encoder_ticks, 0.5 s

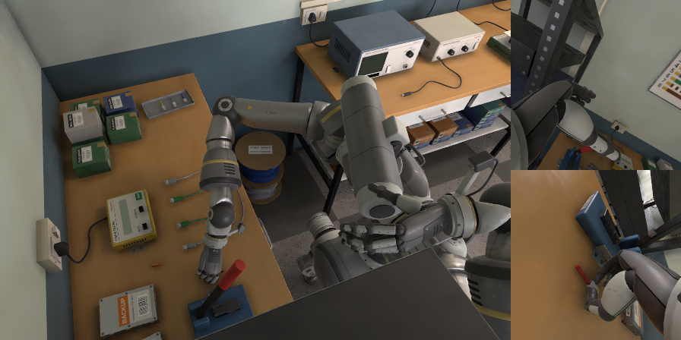R joints 120 39 -111 110 49 -34 9, 676 -37 2, 40 -10 -91, 24 97 0, 2, tips 15 27 90, 16 47 91, 5 37 60, -8 34 53, -18 33 49. L joints 148 64 -29 136 92 -98 135, 437 167 546, 54 -79 -30, -83 -55 -7, 81, tips 13 10 103, 18 -89 104, 3 -89 105, -11 -90 102, -24 -88 86. Torso joints 127. Camera 690 371 1004, -22 -57 -79, -93 36 1
3416,2492,789,3301,2610,1664,2151,2,15,27,90,16,47,91,5,37,60,-8,34,53,-18,33,49,3735,2771,1719,3601,3098,936,3581,81,13,10,103,18,-89,104,3,-89,105,-11,-90,102,-24,-88,86,127

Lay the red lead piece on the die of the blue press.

3468,2493,801,3334,2674,1637,2130,0,16,34,87,17,40,89,5,37,55,-8,34,51,-18,33,45,3735,2771,1719,3601,3098,936,3581,81,13,10,103,18,-89,104,3,-89,105,-11,-90,102,-24,-88,86,127
